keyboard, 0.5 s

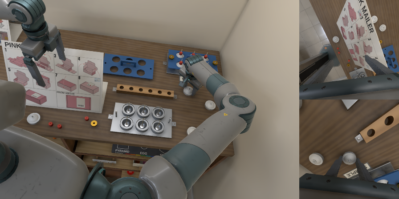R 326 930 682, 19 97 17, -66 0 75, 54. L -289 659 532, 0 100 -1, 32 1 95, 128. Base. Camera 950, 10 84 54, 99 -12 0

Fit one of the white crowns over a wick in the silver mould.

R> a18 r42 s17 e2 x10
